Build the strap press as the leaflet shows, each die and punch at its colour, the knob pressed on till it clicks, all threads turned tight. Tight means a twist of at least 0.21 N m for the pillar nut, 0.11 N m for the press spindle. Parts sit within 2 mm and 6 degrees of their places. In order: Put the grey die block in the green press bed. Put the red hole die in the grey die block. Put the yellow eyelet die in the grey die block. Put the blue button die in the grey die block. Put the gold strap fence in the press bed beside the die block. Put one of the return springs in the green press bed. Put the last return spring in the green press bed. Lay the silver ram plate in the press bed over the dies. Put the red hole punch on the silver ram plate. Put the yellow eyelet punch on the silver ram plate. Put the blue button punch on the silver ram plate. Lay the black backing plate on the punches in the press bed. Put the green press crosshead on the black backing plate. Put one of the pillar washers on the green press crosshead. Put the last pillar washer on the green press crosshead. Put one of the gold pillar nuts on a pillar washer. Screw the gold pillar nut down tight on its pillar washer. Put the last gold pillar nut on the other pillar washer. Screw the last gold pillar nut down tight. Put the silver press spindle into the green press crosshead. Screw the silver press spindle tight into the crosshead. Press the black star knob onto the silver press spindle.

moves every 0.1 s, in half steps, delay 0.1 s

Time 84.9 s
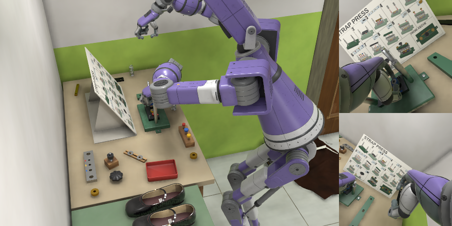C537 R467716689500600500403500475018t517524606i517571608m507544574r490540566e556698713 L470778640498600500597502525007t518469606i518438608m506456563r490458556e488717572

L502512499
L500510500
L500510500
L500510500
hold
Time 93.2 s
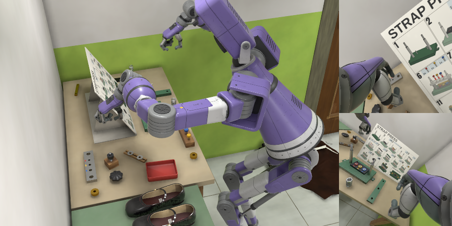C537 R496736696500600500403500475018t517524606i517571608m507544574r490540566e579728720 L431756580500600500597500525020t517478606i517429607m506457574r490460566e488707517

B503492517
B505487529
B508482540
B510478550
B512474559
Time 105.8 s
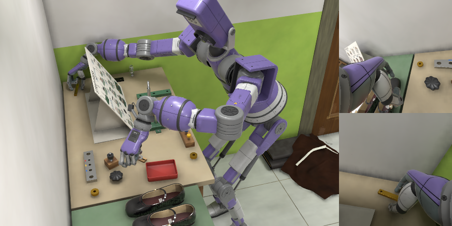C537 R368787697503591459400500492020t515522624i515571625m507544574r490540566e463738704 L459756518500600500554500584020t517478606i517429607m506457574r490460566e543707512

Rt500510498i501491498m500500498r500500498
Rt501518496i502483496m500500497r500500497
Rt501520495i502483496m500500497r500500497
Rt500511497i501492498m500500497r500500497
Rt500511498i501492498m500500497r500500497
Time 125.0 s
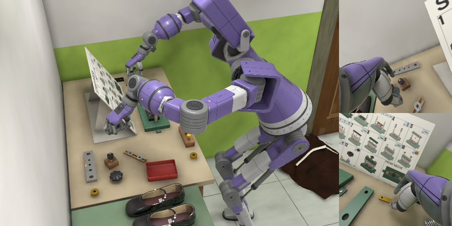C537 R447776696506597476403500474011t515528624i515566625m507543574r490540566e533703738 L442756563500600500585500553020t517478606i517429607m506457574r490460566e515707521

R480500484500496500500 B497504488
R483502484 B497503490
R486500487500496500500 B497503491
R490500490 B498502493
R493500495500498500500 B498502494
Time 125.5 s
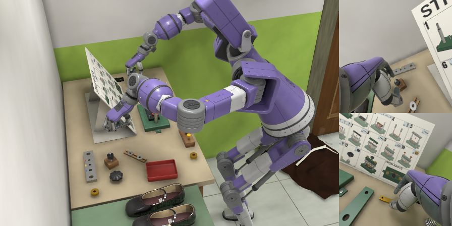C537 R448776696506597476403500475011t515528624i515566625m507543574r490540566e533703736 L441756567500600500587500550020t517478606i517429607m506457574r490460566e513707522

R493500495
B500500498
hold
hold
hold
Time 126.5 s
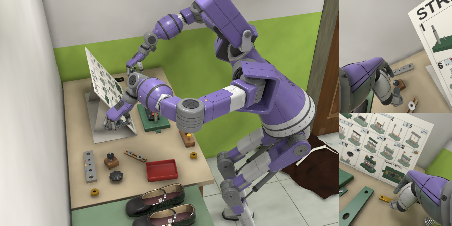C537 R448776698506597477403501475011t515528624i515566625m507543574r490540566e534702736 L441756568500600500587500549020t517478606i517429607m506457574r490460566e512707522

R509482520
R512478527504502500500
R516476534506504499500e523480508
R519472540508504498500
R524470540508504498500
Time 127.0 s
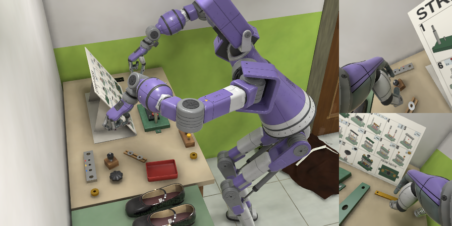C537 R452770705506598482402502478011t515528624i515566625m507543574r490540566e540699738 L441756568500600500587500549020t517478606i517429607m506457574r490460566e512707522

R528468544508506498500e540486515
R531468545506506499500e544486515
R535468545506506499500e547492516
R539472543505508497500e547500516
R539474538505508497500e549502515
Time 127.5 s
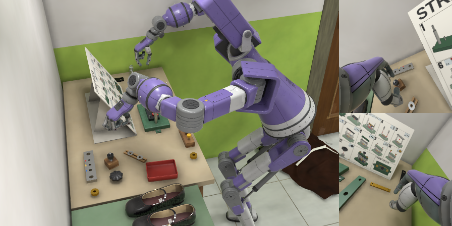C537 R460761717506599487401504484011t515528624i515566625m507543574r490540566e552697743 L441756568500600500587500549020t517478606i517429607m506457574r490460566e512707522

R538480529505506497500e546510514
R540482524503506496500e543516513
R538486516503506496500e540518510
R534490509501504497500e533528510
R530492500e530534509
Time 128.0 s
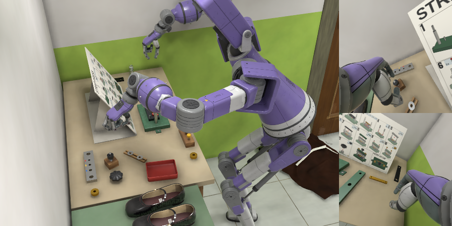C537 R471757723507599489401506490011t515528624i515566625m507543574r490540566e564702746 L441756568500600500587500549020t517478606i517429607m506457574r490460566e512707522

R525494491e519532506
R520496482e514536504
R516494475499498498500e505538502
R512494471500496500500e498538501
R507492467501494502500e493538499 Le500494500
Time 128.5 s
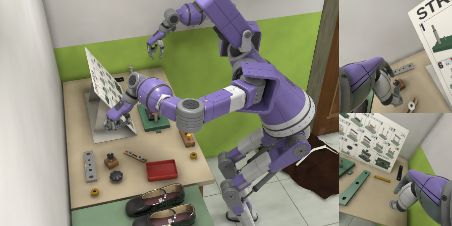C537 R475756719508599488401507489011t515528624i515566625m507543574r490540566e567710747 L441756568500600500587500549020t517478606i517429607m506457574r490460566e512707522

R503490464503494501500e488536499
R500488462504492503500e480532497
R494482460505492504500e475528495
R494484460504492503500e475524495
R493480463505492504500e471518493
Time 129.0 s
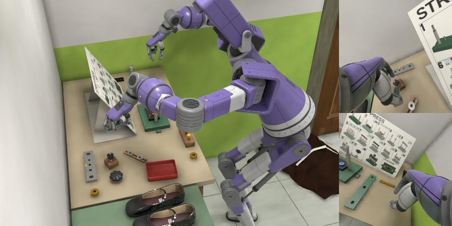C537 R475752708506600492402504482011t515528624i515566625m507543574r490540566e562720746 L441756568500600500587500549020t517478606i517429607m506457574r490460566e512706522

R494480464506492506500e474516494
R495482469506494506500e477510494
R494484472505494504500e477508494
R495484478506496503500e479502495
R497488481504496503500
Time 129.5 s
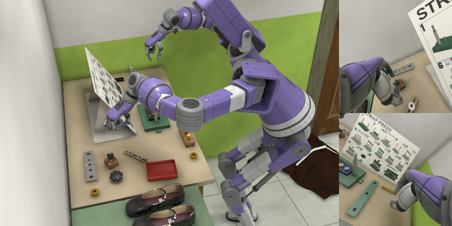C537 R473747700502600498403501477011t515528624i515566625m507543574r490540566e556723745 L441756568500600500587500549020t517478606i517429607m506457574r490460566e512706522

R499488485504496503500
R499492489
hold
R499500498
hold
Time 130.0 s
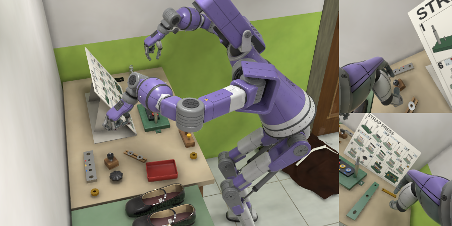C537 R473746698500600500403500475011t515528624i515566625m507543574r490540566e553724744 L441756568500600500587500549020t517478606i517429607m506457574r490460566e512706522

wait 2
Rt500498501i500503501m500500502
Rt500488502i501512502m499501514
Rt500474502i504525502m498517537
Rt501468499i507532499m497547547
Rt501474498i507525498m499555535
Rt500482497i505516497m502546515
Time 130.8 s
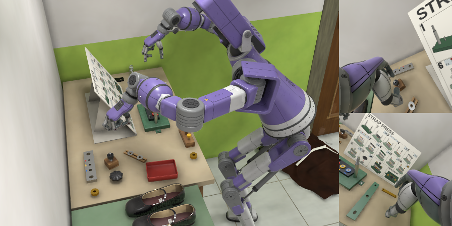C537 R473746698500600500403500475067t515501626i520595627m504571619r490540566e553724744 L441756568500600500587500549020t517478606i517429607m506457574r490460566e512706522

Rt500491498m502523502
Rm502510500
hold
Rt500501500i500497501m500500499
R493504499t500506501i500491501m500493499
R481510499501500502500t500511501i500486501m500489500
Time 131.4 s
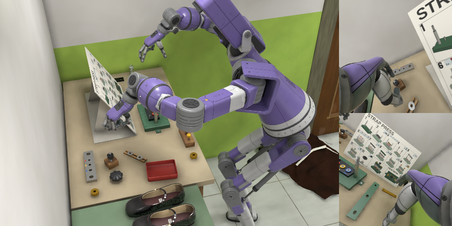C537 R473746698500600500403500475096t515488623i523605624m506606626r490540566e553724744 L441756568500600500587500549020t517478606i517429607m506457574r490460566e512706522

R471518497t500515501i500488500m500487500
R464524497t500513500i500490499m500487500
R460530497t500512500i500489500m500488500
R460534497t500513500i500488500m500488500
R458536498t500513500i500487500m500488500
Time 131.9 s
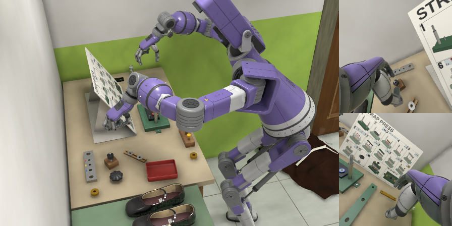C537 R464752697500600500403500475062t515508624i523584625m506585625r490540566e546731741 L441756568500600500587500549020t517478606i517429607m506457574r490460566e512706522

R460538497t500511500i500488500m500488500
R462540498t500510500i500495500m500489500
R464542497t500503500i500495500m500495500
R467544497t500502500m500496500e483516486
R470544498i500499500m500499500
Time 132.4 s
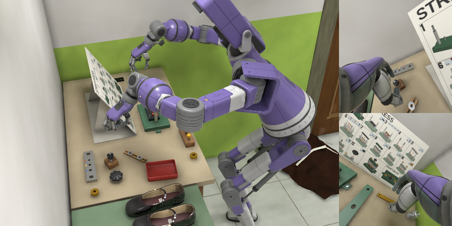C537 R454761696500600500403500475034t515522624i523572625m506570625r490540566e540736737 L441756568500600500587500549020t517478606i517429607m506457574r490460566e512706522

R474544498t500507499i500497499m500496499r500500499
R481546499t500503500i500499500m500499500r500500501
R486542499t500505499i500497500m500497499r500500499
R491534500t500499501i500501501m500501501r500500501
R496526500t500499500
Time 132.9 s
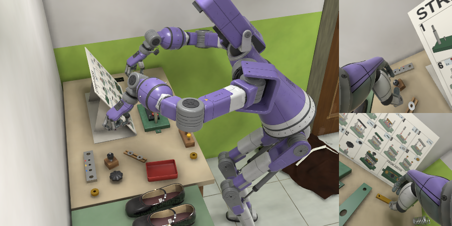C537 R448774696500600500403500475026t515527624i523568625m506567625r490540566e538741733 L441756568500600500587500549020t517478606i517429607m506457574r490460566e512706522

R499518498
R500510500t500499500m500501500
R500504500
hold
hold
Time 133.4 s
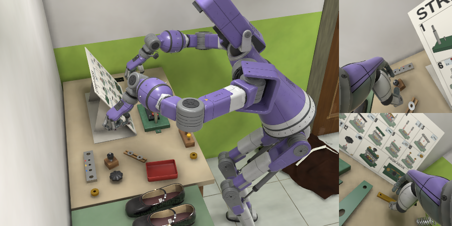C537 R448777696500600500403500475029t515525624i523569626m506569625r490540566e538742733 L441756568500600500587500549020t517478606i517429607m506457574r490460566e512706522

hold
R494520494500492500500
R489538488500486500500
R493544490500488500500
R495534496500494500500t500503500i500496500m500497500
R499528498t500505500i500494500m500495500
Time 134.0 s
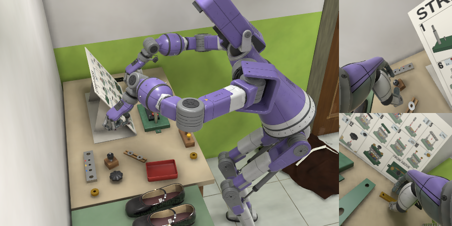C537 R446784694500600500405500468029t515525624i523569626m506569625r490540566e537745731 L441756568500600500587500549020t517478606i517429607m506457574r490460566e512706522

R500522500t500505500i500494500m500495500
R501512502t500505500i500493500m500495500
Rt500504500i500494500m500495500
Rt500505500i500493499m500495500
Rt500505500i500492499m500495500
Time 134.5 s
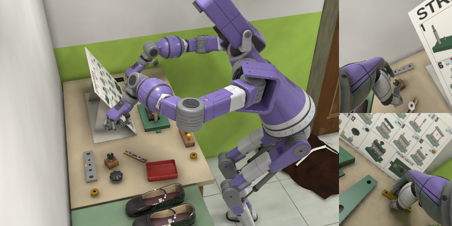C537 R446787694499600500405499467014t515531625i524561626m506561626r490540566e537746731 L441756568500600500587500549020t517478606i517429607m506457574r490460566e512706522

R503506501t500499500i500493499m500495500
Rt500502499i500498499m500499499
Rt500509497i499496498m500497498r500500498
Rt502518495i498494497m500495497r500500497
Rt502521493i498491496m499492496
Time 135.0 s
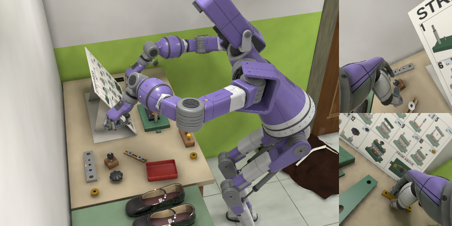C537 R446787694499600500405500467011t515532624i524557626m506558625r490540566e537746731 L441756568500600500587500549020t517478606i517429607m506457574r490460566e512706522

Rr500500497
Ri498490496m499491496r500500497
Ri498490497
R498504501r500500497
R498492501
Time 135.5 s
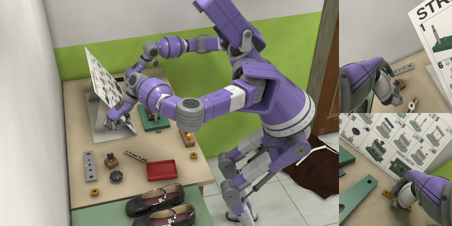C537 R446787694500600500405500467009t515534624i524557625m506558625r490540561e537746731 L441756568500600500587500549020t517478606i517429607m506457574r490460566e512706522

R500476500r500501497
R500442496
R503416489
R507400480m500492496r500501498
R510398472500502500500e475464500
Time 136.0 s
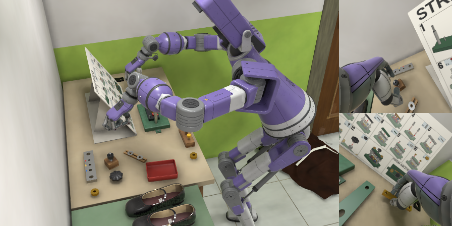C537 R446777693500600500405500467009t515534624i524557626m506558625r490541558e536743732 L441756568500600500587500549020t517478606i517429607m506457574r490460566e512706522

R511398462e470464496
R514406454500502500500r500501499
R517408443500502500500
R520414437499502498500
R524422430499502498500
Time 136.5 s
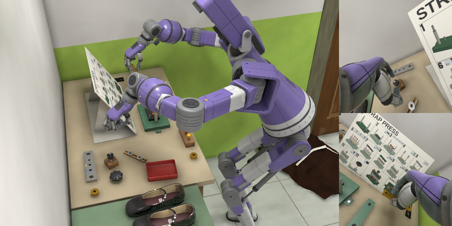C537 R450749681499600500405499469009t515534624i524557626m506558625r490543556e526734728 L441756568500600500587500549020t517478606i517429607m506457574r490460566e512706522

R525428423500504500500
R526438418500504500500
R529448410500504500500
R531466406
R534482402500504500500e457472450
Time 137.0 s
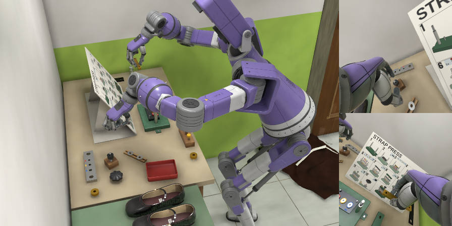C537 R457732659499600500404499473009t515534624i524557626m506558625r490543556e512728716 L441756568500600500587500549020t517478606i517429607m506457574r490460566e512706522

R532508403500504500500e466474457
R530534409500504500500e471496454
R527560420
R522578436499502498500
R516592453
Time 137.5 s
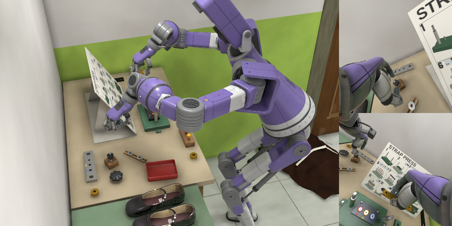C537 R465740635499600501403499476009t515534624i524557626m506558625r490543556e505729705 L441756568500600500587500549020t517478606i517429607m506457574r490460566e512706522

R512598467
R508600477
R506598486500502500500e521548505
R503574494t503519494
R501550497
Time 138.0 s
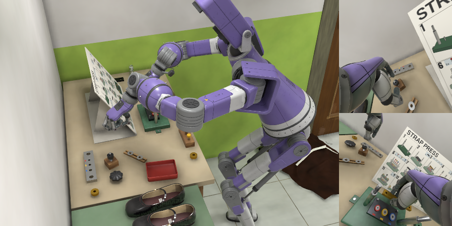C537 R467764628500600500403500477009t515534624i524557626m506558625r490543556e508741703 L441756568500600500587500549020t517478606i517429607m506457574r490460566e512706522

R500536500
R500524500
hold
R500502500
hold
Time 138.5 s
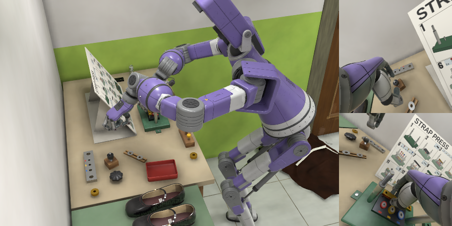C537 R468773628500600500403500477009t515534624i524557626m506558625r490543556e511746704 L441756568500600500587500549020t517478606i517429607m506457574r490460566e512706522

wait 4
R500502500501498502500
R500506500
R500510500
R500510500
R498506501
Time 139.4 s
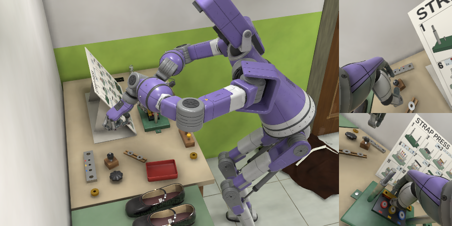C537 R467775628499600501403499476009t515534624i524557626m506558625r490543556e511746704 L441756568500600500587500549020t517478606i517429607m506457574r490460566e512706522

R497504499
R501502497
hold
R503502501
hold
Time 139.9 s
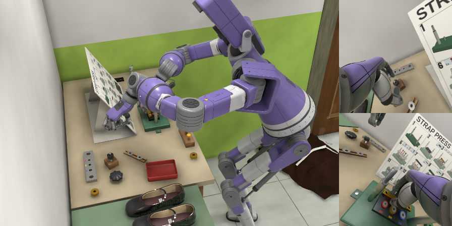C537 R467776628499600501403500476009t515534624i524557626m506558625r490543556e511747704 L441756568500600500587500549020t517478606i517429607m506457574r490460566e512706522

R501500502
R498500501502500499500
hold
R500502500
hold
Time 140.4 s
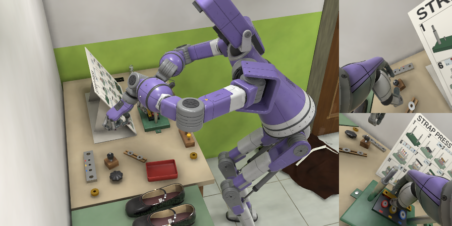C537 R467776628500600501403500476009t515534624i524557626m506558625r490543556e511747704 L441756568500600500587500549020t517478606i517429607m506457574r490460566e512706522

hold
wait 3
R500502500
R500508500
R500510500
R500510500
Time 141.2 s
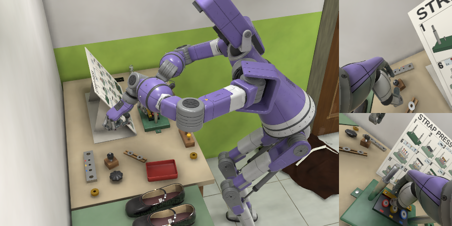C537 R467778628500600501403500476009t515534624i524557626m506558625r490543556e512748704 L441756568500600500587500549020t517478606i517429607m506457574r490460566e512706522

hold
hold
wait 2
Rt503519493i498489495
hold
hold
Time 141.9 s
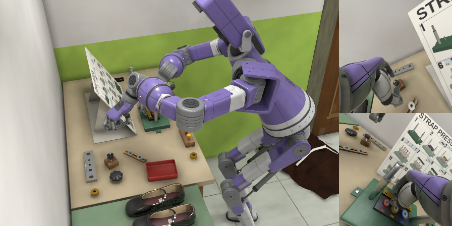C537 R467778628500600501403500476009t516534624i524557625m506558625r490543556e512748704 L441756568500600500587500549020t517478606i517429607m506457574r490460566e512706522

R500500500t501510497i499494498m500496498
Rt499500500i500500501m500500501
Rt500499500i500501500m500501500
Rt500498500i499501500m500502500
Ri499502499m500502499
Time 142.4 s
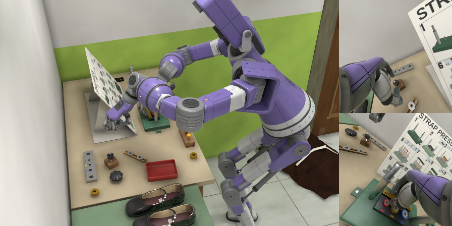C537 R467778628500600501403500476012t516532625i524559626m507559626r490543556e512748704 L441756568500600500587500549020t517478606i517429607m506457574r490460566e512706522

Rt500497500i500503500m500503500
Rt500494500i500507500m500505500r500499504
Rt499494500i500505500r500498506
Rt499494500r500498508
Rt499495500
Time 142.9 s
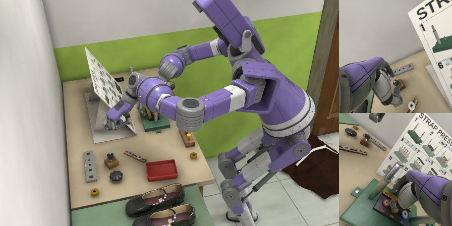C537 R467778628500600501403500476021t516529624i524565626m507565625r490541560e512748704 L441756568500600500587500549020t517478606i517429607m506457574r490460566e512706522

Rr500500504
Rr500500502
R500496500
R500488500t499497501r500500501
R500486500
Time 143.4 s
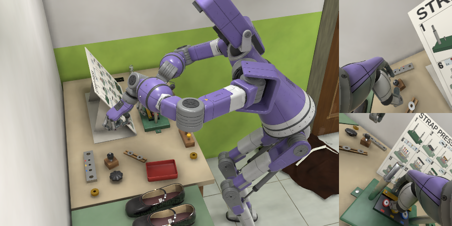C537 R467778628500600501403500476024t515526624i524565625m507565625r490540565e512747704 L441756568500600500587500549020t517478606i517429607m506457574r490460566e512706522

Rt499499500
Rt499501500
Rt500503500
Rt500503500
Rt500503500
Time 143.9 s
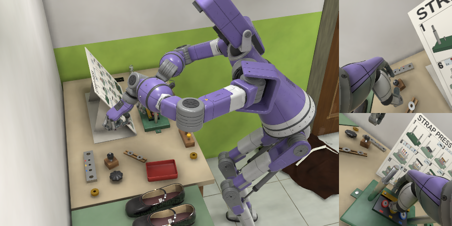C537 R467776628500600501403500476025t515526625i524565625m507565625r490541566e511747704 L441756568500600500587500549020t517478606i517429607m506457574r490460566e512706522

hold
Rt500499500i500502501
Rt499491501i499512502m499492494
Rt499477502i497526502m498481477
Rt499468500i494532499m499479461
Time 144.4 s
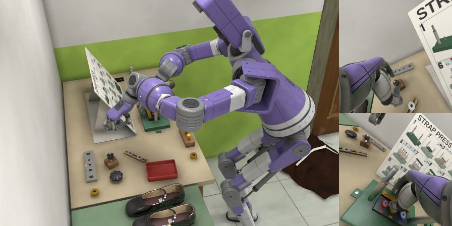C537 R467776628500600501403500476029t515523625i523573627m506560622r490541566e511747704 L441756568500600500587500549020t517478606i517429607m506457574r490460566e512706522

Rt500470497i495528496m499488463
Rt500481496m501496476
Rt501491498i496506498m501499490
Rm501499494
Rm501501495
